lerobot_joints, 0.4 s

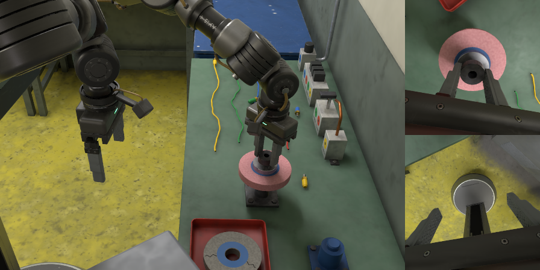R joints 121 9 -107 127 -63 17 -153, 380 -71 253, 0 0 -100, 0 -100 0, 110. L joints 100 -7 -148 46 -46 46 -151, 684 118 134, 0 0 -100, -79 61 0, 37. Torso joints 809. Camera 657 -711 842, -12 77 -62, 99 16 1
{"right_j1.pos": 120.5, "right_j2.pos": 9.4, "right_j3.pos": -106.9, "right_j4.pos": 127.1, "right_j5.pos": -62.6, "right_j6.pos": 17.2, "right_j7.pos": -152.6, "right_grip.pos": 100, "left_j1.pos": 100.4, "left_j2.pos": -7.4, "left_j3.pos": -147.9, "left_j4.pos": 45.7, "left_j5.pos": -46.4, "left_j6.pos": 46.1, "left_j7.pos": -150.9, "left_grip.pos": 33, "t1.pos": 808.5}

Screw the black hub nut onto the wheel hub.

{"right_j1.pos": 120.5, "right_j2.pos": 9.5, "right_j3.pos": -107.0, "right_j4.pos": 127.1, "right_j5.pos": -62.6, "right_j6.pos": 17.2, "right_j7.pos": -152.7, "right_grip.pos": 100, "left_j1.pos": 99.4, "left_j2.pos": -7.4, "left_j3.pos": -145.5, "left_j4.pos": 43.5, "left_j5.pos": -50.3, "left_j6.pos": 45.5, "left_j7.pos": -144.1, "left_grip.pos": 47, "t1.pos": 808.4}
